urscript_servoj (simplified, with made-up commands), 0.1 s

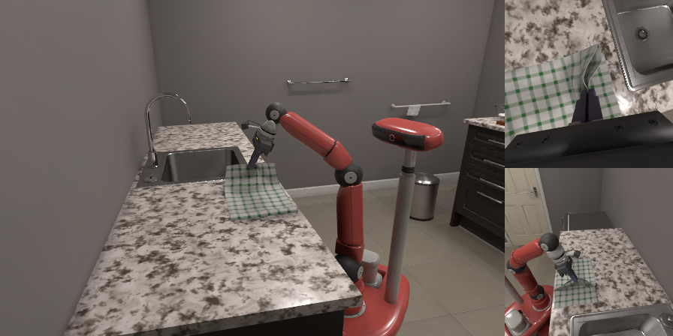R joints 7 -7 -57 60 -9 97 -22, 159 -371 1019, 14 -42 -90, -73 -65 19, 2. Torso joints 183. Camera 1134 317 1415, -77 -54 -33, -57 82 -3
servoj([0.1249, -0.1220, -0.9890, 1.0484, -0.1583, 1.6994, -0.3881])
rq_move(250)
set_torso([0.183])

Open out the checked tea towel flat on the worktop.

servoj([0.1217, -0.1979, -0.7645, 1.0256, -0.3095, 1.6816, -0.2341])
rq_move(255)
